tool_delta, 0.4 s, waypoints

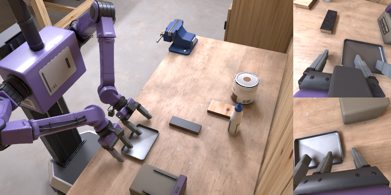R -163 927 594, 45 86 -23, -46 0 -89, 60. L -87 927 732, 68 64 -35, -46 0 -89, 86. Camera 949, -6 72 69, 100 8 0

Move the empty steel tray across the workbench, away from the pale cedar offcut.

R513498482500500499500 L523497485501500500499
